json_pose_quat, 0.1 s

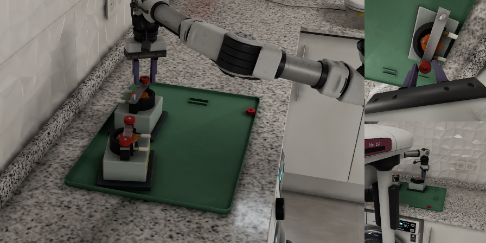R 862 -26 1027, 0 0 -100, 79 61 0, 37. Base. Camera 255 1425 1762, 28 -83 -48, -94 -34 5
{"arm": {"position": [0.862, -0.026, 1.027], "rotation": [0.003, -0.439, -0.899, 0.000], "gripper": 0.037}, "base": [0.000, 0.000, 0.000]}

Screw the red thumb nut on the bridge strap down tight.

{"arm": {"rotation": [0.002, -0.437, -0.900, 0.000], "gripper": 0.000}}
